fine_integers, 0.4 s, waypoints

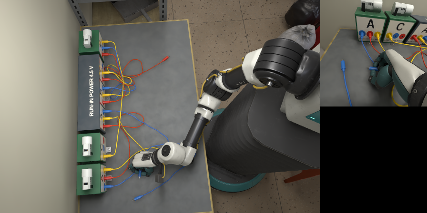R 397 -422 -4, 47 6 -88, 13 -99 0, 1, tips 18 34 106, 19 58 108, 6 43 74, -10 40 66, -21 39 60. Base. Camera 388 -332 1094, -26 -12 -96, -42 91 0
39697,-42193,-353,-30099,-2002,-7531,145,1782,3447,10631,1868,5835,10800,635,4349,7406,-966,4021,6596,-2117,3889,5969,0,0,0

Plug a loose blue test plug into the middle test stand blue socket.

39612,-42175,-677,-30090,-1978,-7479,0,2104,5954,8950,2402,3477,9022,636,4348,7083,-966,4021,6296,-2069,3889,5658,-3,9,3
